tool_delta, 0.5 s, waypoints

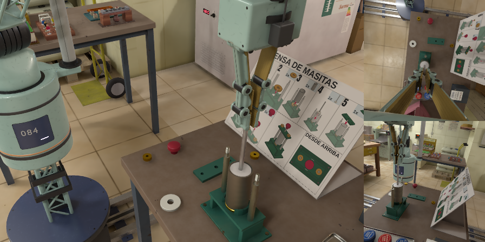R 129 379 552, 0 100 0, 86 0 51, 8. Camera 703, 0 58 82, 100 1 0

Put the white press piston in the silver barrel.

R499500574500500500492
